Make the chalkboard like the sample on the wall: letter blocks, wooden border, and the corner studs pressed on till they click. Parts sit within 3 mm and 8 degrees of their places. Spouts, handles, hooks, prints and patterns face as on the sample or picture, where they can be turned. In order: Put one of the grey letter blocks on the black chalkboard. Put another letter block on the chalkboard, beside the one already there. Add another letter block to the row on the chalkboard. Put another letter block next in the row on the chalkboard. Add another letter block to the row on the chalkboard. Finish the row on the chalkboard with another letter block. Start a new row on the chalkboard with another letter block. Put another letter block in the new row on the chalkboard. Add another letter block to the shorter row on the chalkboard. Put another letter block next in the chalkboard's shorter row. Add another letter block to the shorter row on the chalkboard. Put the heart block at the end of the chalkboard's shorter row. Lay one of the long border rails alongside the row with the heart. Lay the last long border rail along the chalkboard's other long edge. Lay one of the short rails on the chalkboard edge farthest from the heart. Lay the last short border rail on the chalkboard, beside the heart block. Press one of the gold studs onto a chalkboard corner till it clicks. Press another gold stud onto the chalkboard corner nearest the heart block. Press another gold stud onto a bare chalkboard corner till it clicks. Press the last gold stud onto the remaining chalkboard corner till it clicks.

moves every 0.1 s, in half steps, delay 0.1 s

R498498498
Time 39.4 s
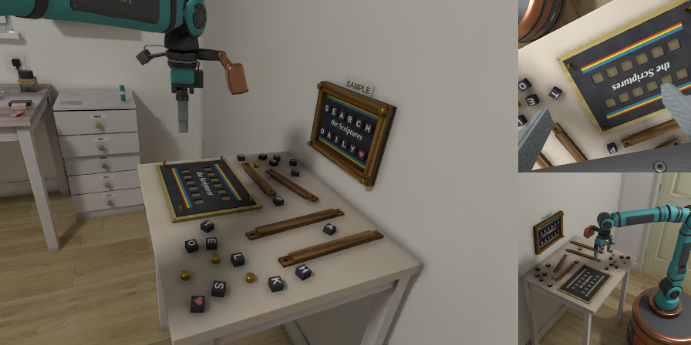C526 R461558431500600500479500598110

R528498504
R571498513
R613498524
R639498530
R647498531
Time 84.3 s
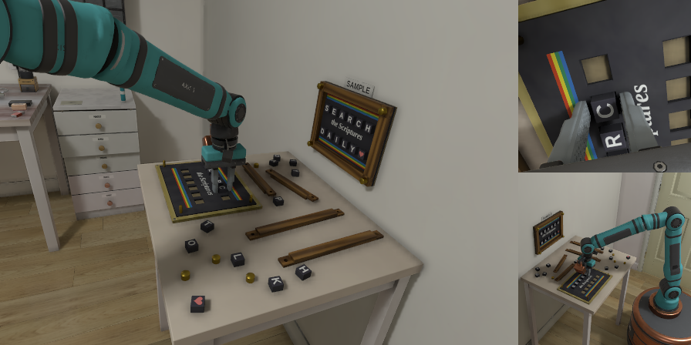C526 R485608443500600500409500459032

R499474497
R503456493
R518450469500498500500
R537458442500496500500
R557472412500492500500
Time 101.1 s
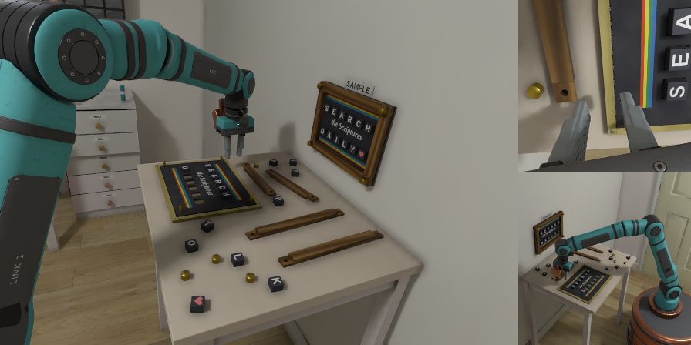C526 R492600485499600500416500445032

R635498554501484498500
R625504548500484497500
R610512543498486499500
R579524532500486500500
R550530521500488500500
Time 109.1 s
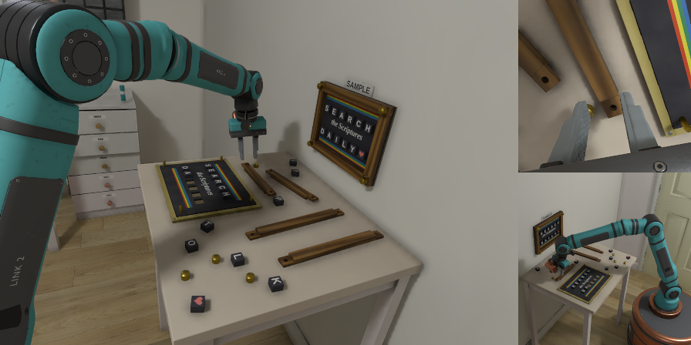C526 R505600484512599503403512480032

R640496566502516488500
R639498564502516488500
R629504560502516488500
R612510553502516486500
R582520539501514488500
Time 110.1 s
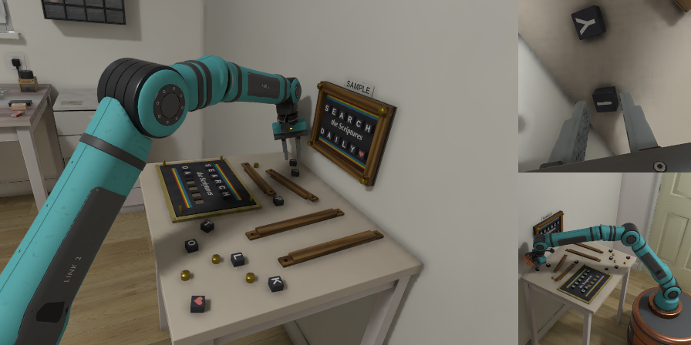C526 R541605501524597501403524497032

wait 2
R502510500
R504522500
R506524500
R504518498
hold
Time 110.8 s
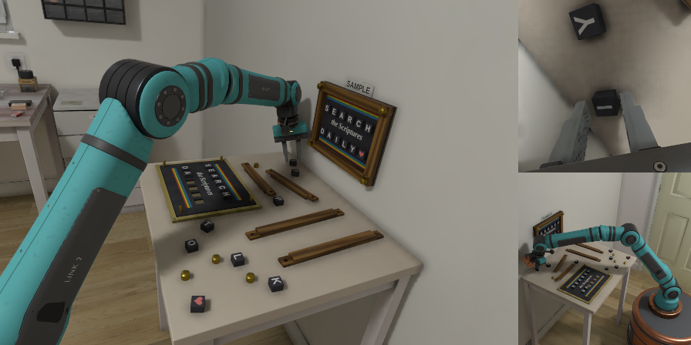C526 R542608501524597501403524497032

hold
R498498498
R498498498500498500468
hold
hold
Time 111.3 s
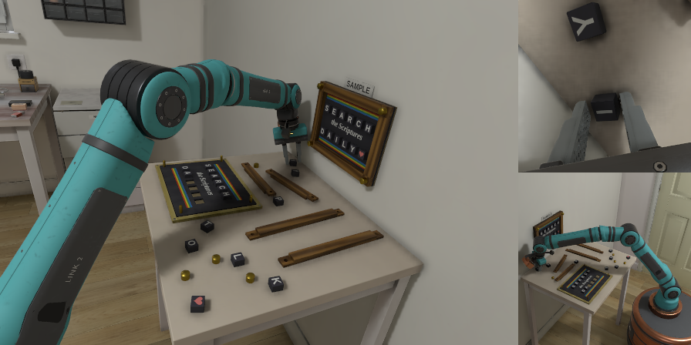C526 R542609501524597501403524497028

hold
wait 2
R492472498
R480448493
R457434478500496498500
R430436459500490498500
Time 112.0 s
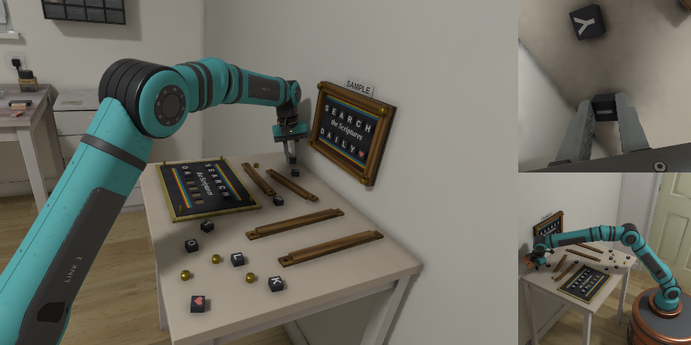C526 R541605501524597501403524496023

R402452440500486500500
R382468425500484500500
R372482418500484502500
R366492414500484500500
R365496413500484500500
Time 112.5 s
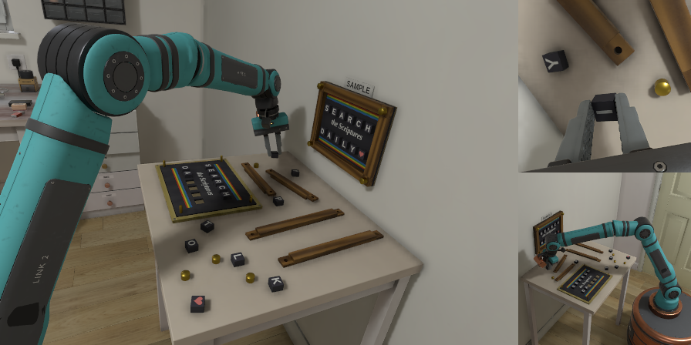C526 R521598489525597503404525487023

R365498414500484500500
R364496413500484502500
R366496414500484502500
R365496414500484502500
R366498413500486502500
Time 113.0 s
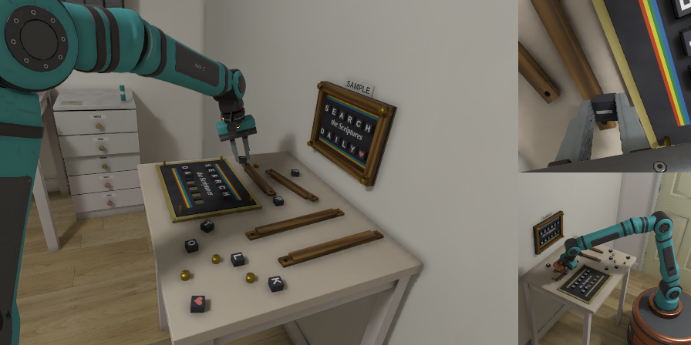C526 R495598473524597506406525477023

R365498414499484502500
R368498415499484502500
R376500421500484500500
R390506430500484500500
R421520449500486500500
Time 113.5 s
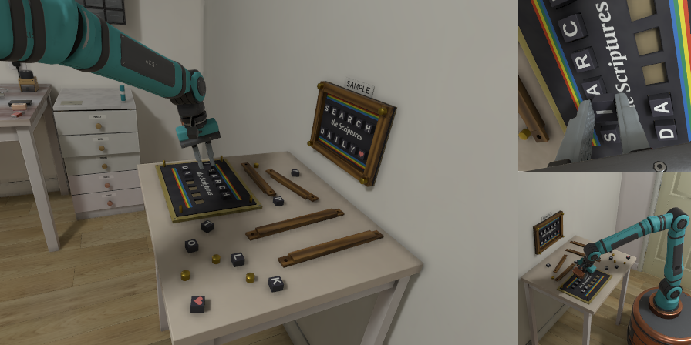C526 R470598457524597508409525467023

R449530466499488502500
R475526481
R489516491
hold
hold
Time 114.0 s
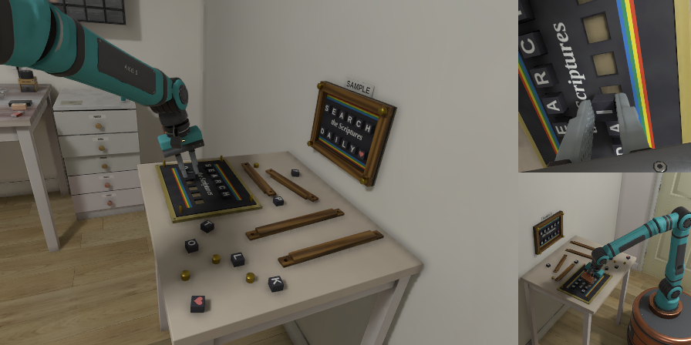C526 R462603452522597509411524461023

hold
R498510499
R499522497
R499534497
R501536498
R500526500
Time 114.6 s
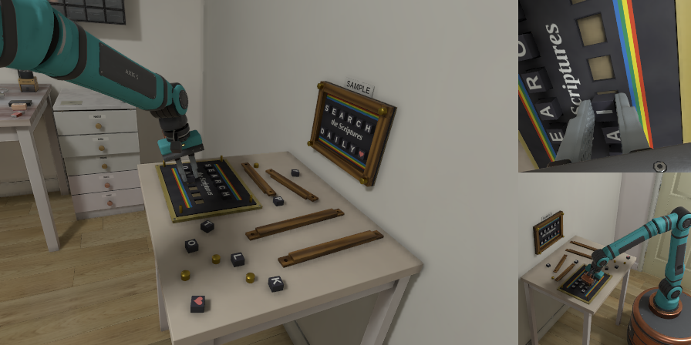C526 R462606452522597509411524461023

hold
hold
hold
R500514500
R500518500
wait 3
R500508500
R498498499
R498496499
R498496499501500498510
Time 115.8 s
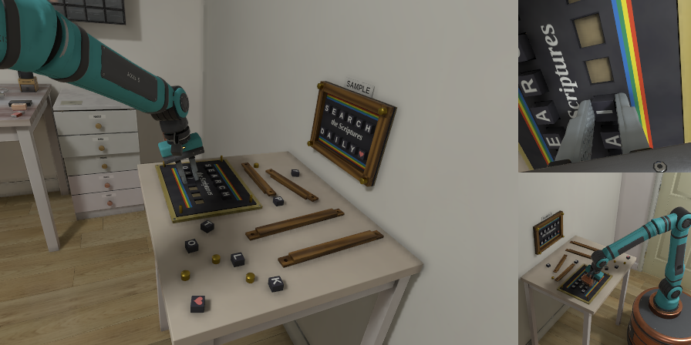C526 R462608452521597509411523461023

R499496497501500498509
hold
hold
R497494497
R494476493
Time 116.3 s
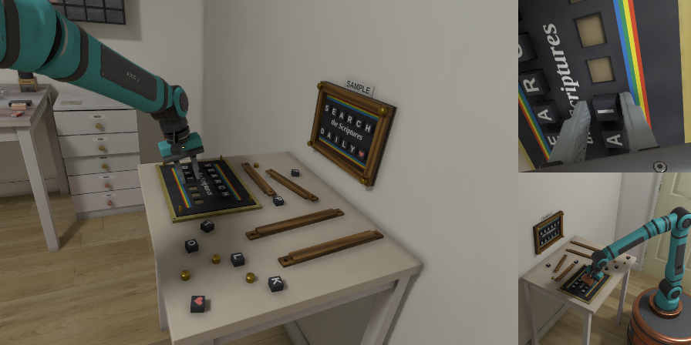C526 R462607452522597509411524461032

R493458486
R504454465501500503500
R523464438499500506500
R545478408497502507500
R558484388496502509500
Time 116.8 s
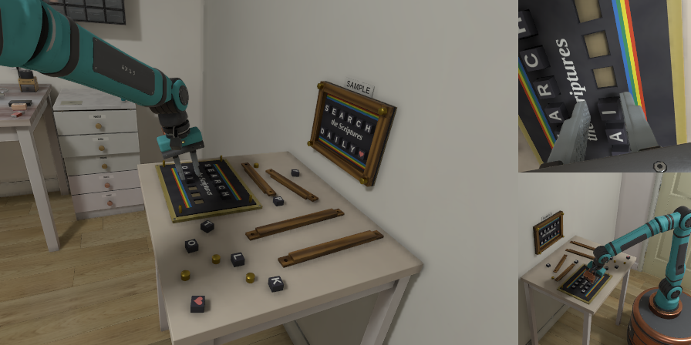C526 R463602446521597509411523461032

R563490375496502509500
R566492372496502509500
R565496369496500509500
R566496370494500508500
R567496368494500508500
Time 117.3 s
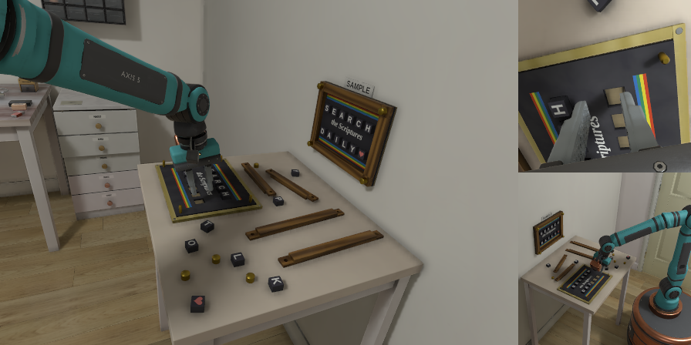C526 R475600423514599507409516461032

R566496370494502508500
R567498370494502508500
R566498370494502508500
R567498367496502509500
R566498369496502509500
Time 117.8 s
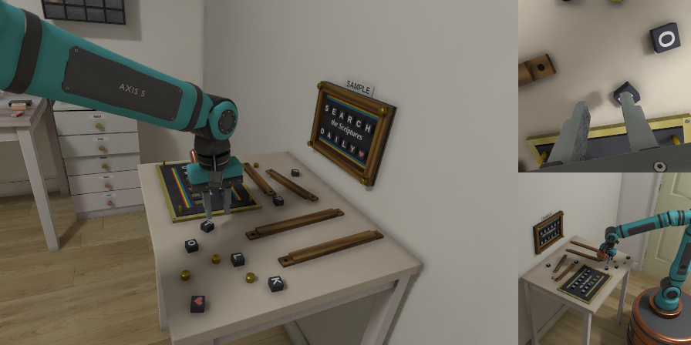C526 R488600398508600504408509462032

R561504380494502508500
R554512395494502508500
R540524423494502508500
R526532448
R513526473496500505500
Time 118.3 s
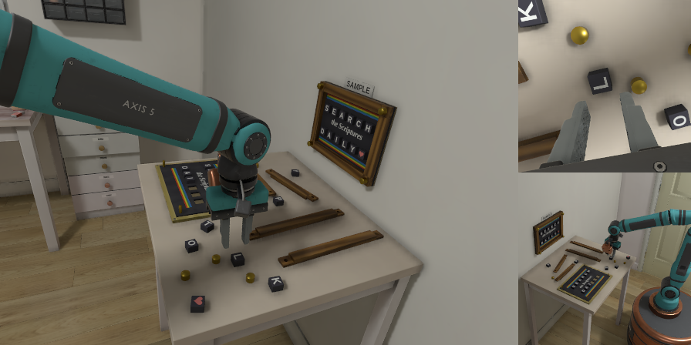C526 R499602377501600501407502463032

hold
hold
hold
R498498499
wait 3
R498500499
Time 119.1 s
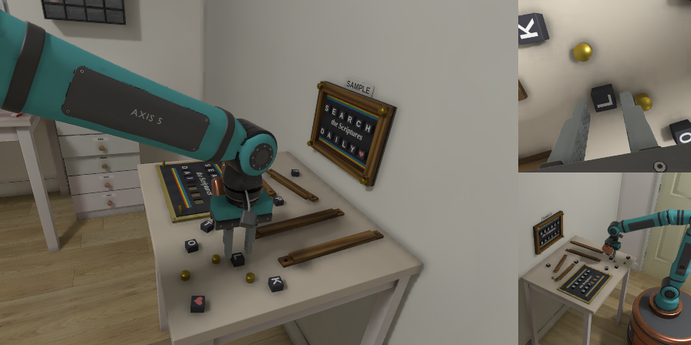C526 R500605375500600500407500462032

hold
hold
R498512499500498500500
R498524499
R498526499
R500520500
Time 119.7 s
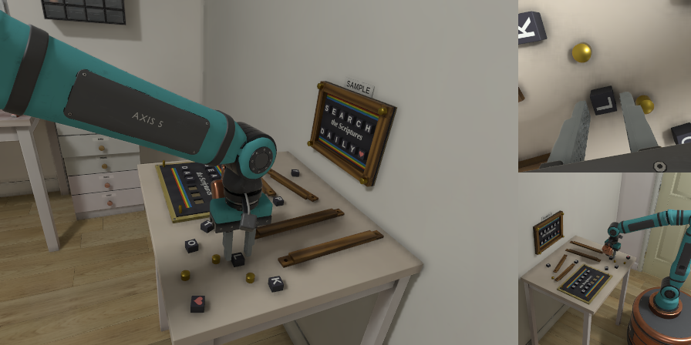C526 R500608375500600500408500462032

hold
hold
hold
R498498499501498498468
hold
hold
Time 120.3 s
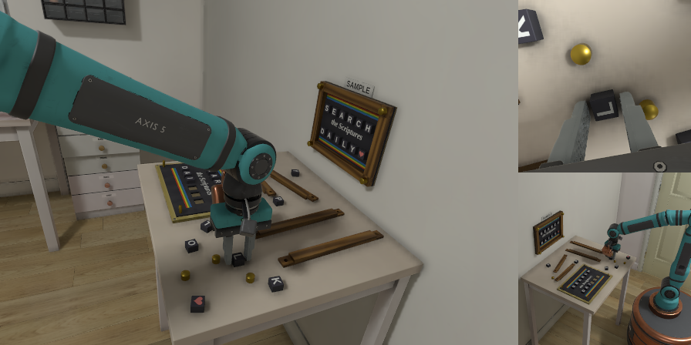C526 R501610375500600500408500462032

R498498499500500500500
hold
hold
hold
hold
R498474499
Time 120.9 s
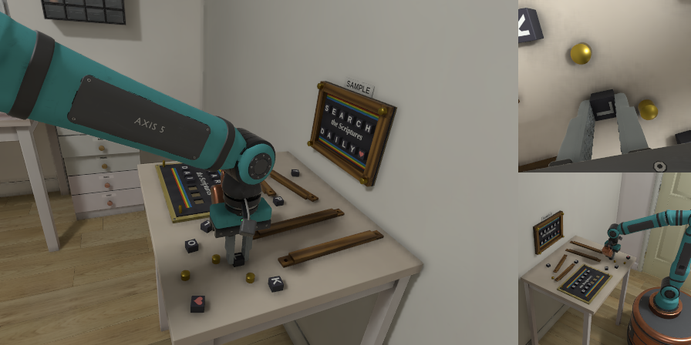C526 R500610375500600500408500461022

R496450505
R481434529
R466438560
R450456594
R438472615
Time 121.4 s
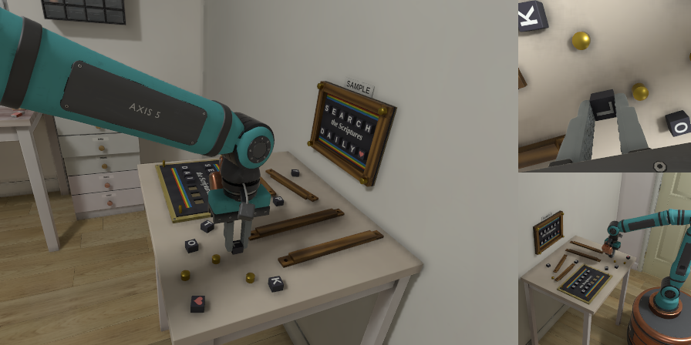C526 R499603377500600500408500461022

R433486628
R430492631
R428496635
R428498635502498501500
R428500635
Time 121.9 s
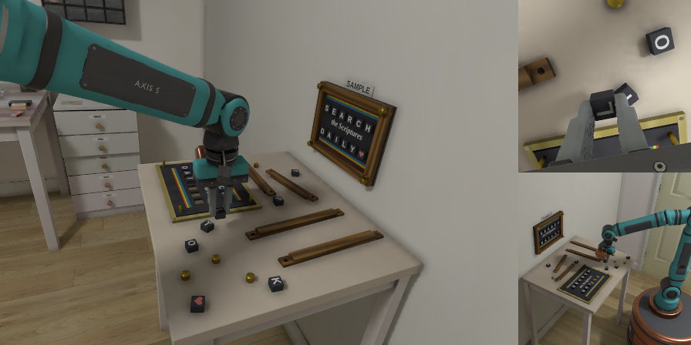C526 R487598402501600499408500461022

R428498634
R427498634
R429498630
R434502622
R442508608
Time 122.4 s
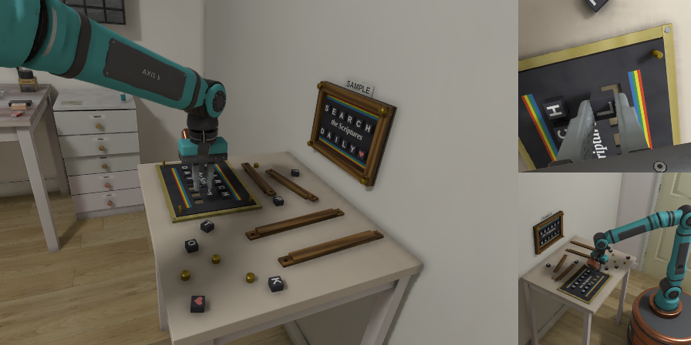C526 R473598428501600499408500460022

R457520579
R471530551
R485528524
hold
hold
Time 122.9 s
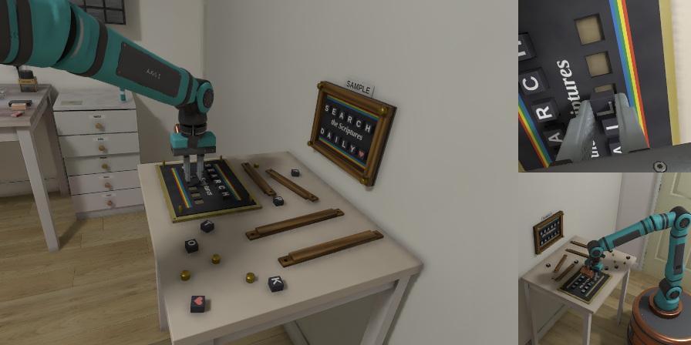C526 R465603444500600499408500460022

hold
hold
R496510498
R496522498
R496534498
R499536497
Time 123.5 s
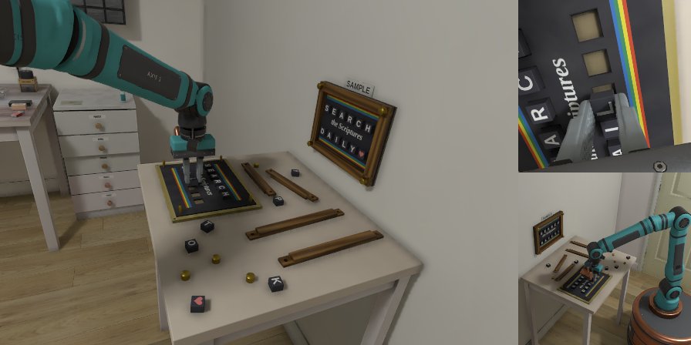C526 R464605444500600500408500460022

R499526497
R499516497
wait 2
R498504499
R498498499500498500510
R498496499
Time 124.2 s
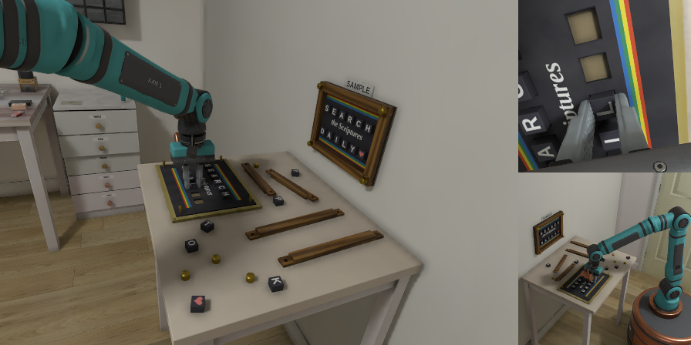C526 R464608444500600500408500460022

hold
hold
R499492497
R501474498
R506456501502502501500
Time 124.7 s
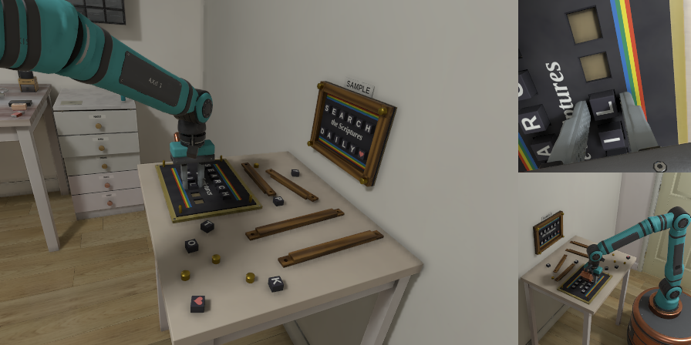C526 R464608444500600500409500460032

R529450513503504499500
R558458528504508500500
R590472543503512497500
R612482554505514498500
R623488558506514496500
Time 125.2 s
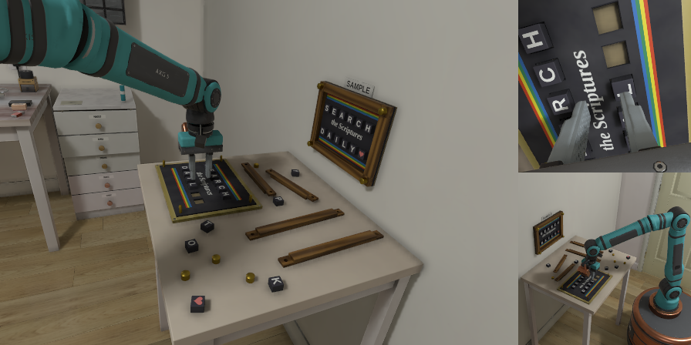C526 R471601448500600501407501463032

R627492559506514496500
R629494561506512496500
R629496560506512496500
R630496560506512495500
R628498559506514495500
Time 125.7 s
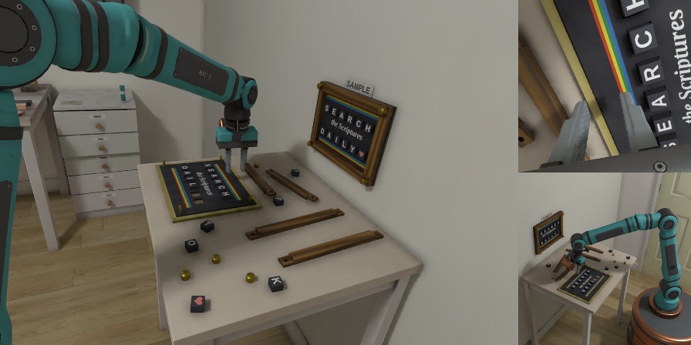C526 R496600460502600504404504471032

R628498561505514495500
R628498563505514495500
R629496562505512495500
R628498561505512495500
R619502555505512495500
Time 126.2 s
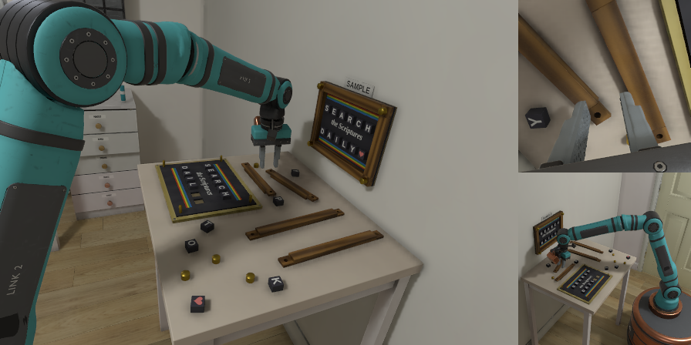C526 R521600472505600507402506480032

R603510548505512495500
R575520535505512495500
R547526521503510494500
R523522511
hold
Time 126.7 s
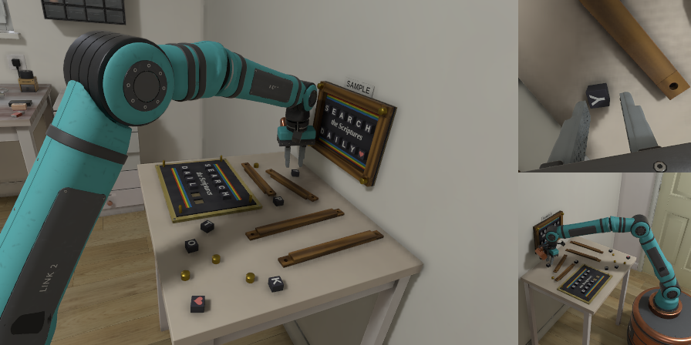C526 R540603481508599509401509488032

hold
R500498498
hold
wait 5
R500510498502502500500
R502522500
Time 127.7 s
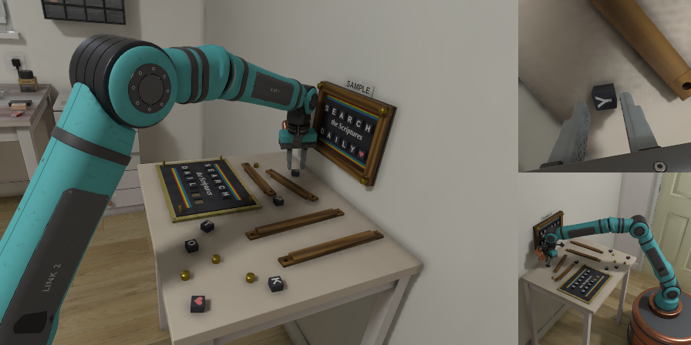C526 R541605482510599509401511490032

R502526500
R500518500
hold
R498500498
hold
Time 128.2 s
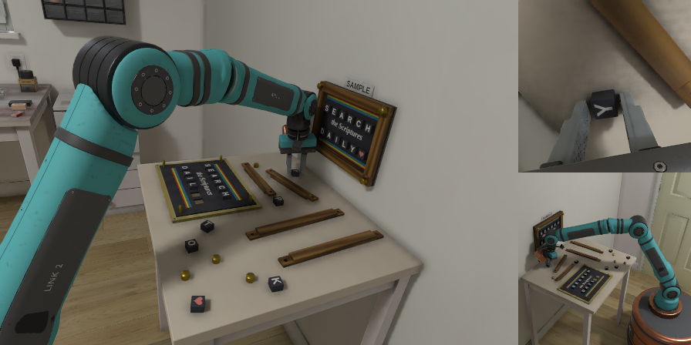C526 R542609482510599510401511490032

R500498498500500500468
hold
hold
hold
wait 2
R494472495
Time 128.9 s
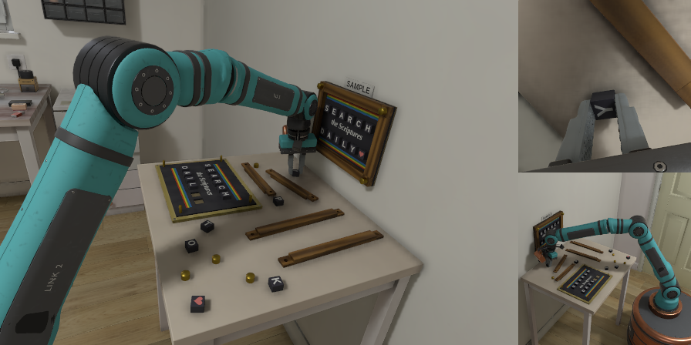C526 R542609482509599510401510490022

R487448491
R464432474500496500500
R440436458500492500500
R411454441500488500500
R393468432500488500500
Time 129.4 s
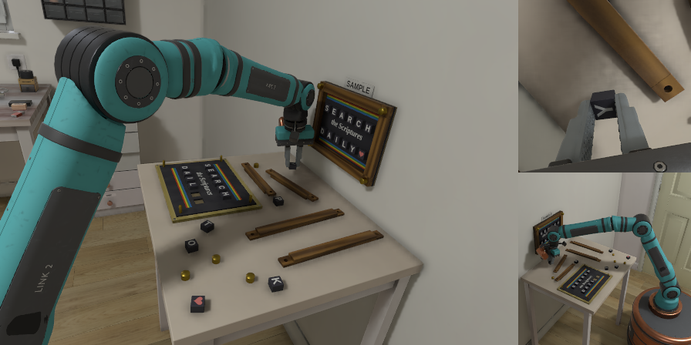C526 R538602479509599510401510489022

R381484424500486500500
R376492421500486500500
R375496421500486500500
R374496420500486502500
R376496419500488502500
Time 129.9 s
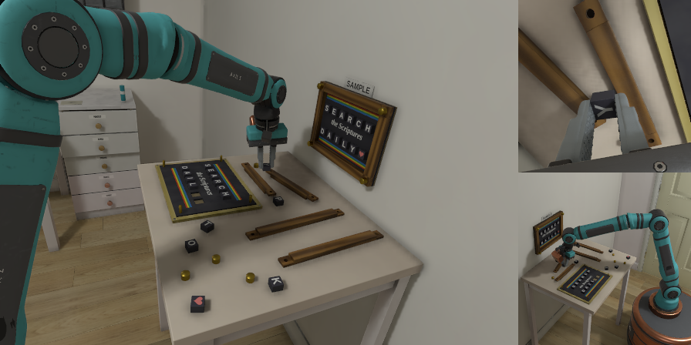C526 R514598464509599511403511479022

R375498419500486502500
R375498420500486500500
R376498420500486500500
R375498421500486500500
R378498421499488502500
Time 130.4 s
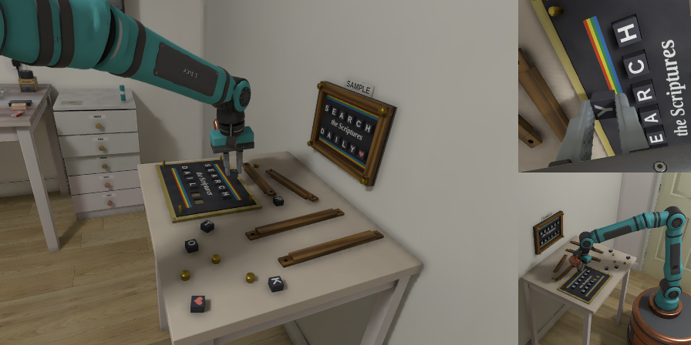C526 R490598449508599512405511470022

R385500427499486502500
R399506436499488502500
R426520452500488500500
R452530469500490500500
R474526483
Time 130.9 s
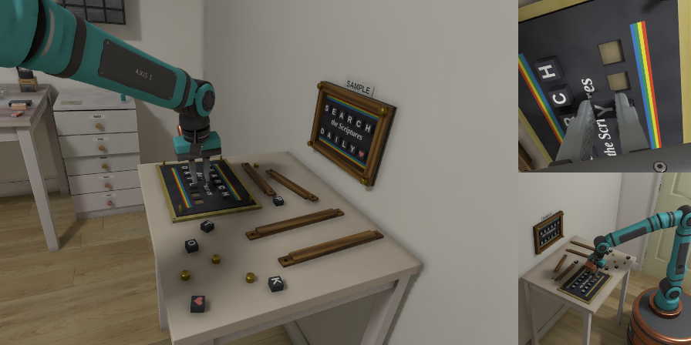C526 R470600437507599513408511462022

hold
R495504496
hold
hold
R499510497
R499522497
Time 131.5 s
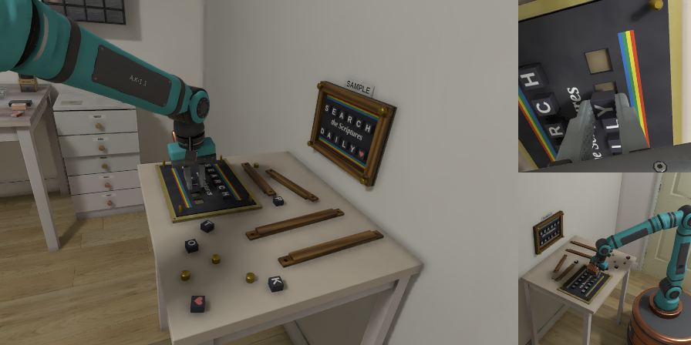C526 R468603436506599513409511460022

R499534497
R500536500
R500526500
hold
hold
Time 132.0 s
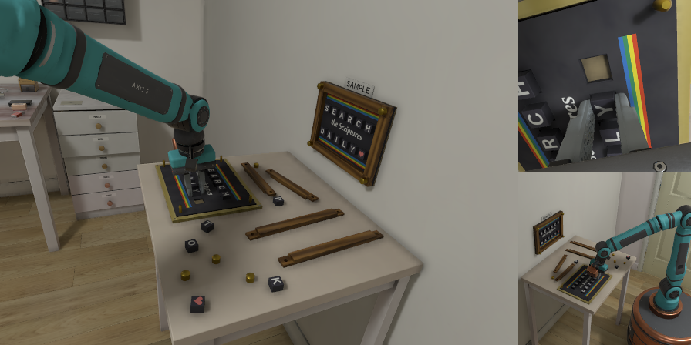C526 R468608436506599513409511460022

hold
R499502497
R499496497499500502510
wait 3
R497492497
R496474494
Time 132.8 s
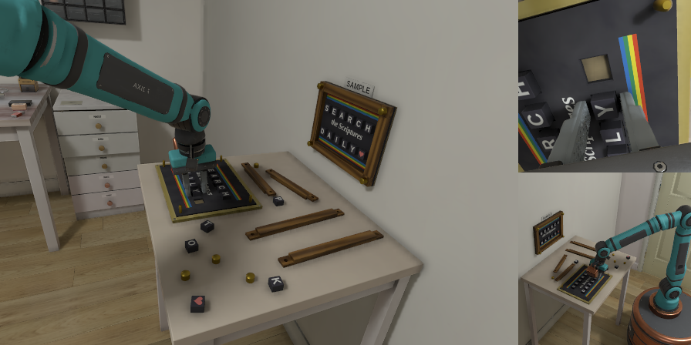C526 R468608436506599512409510460032

R497456486
R502452460498504499500
R510460426497508501500
R518474392496512500500
R523482369495514502500
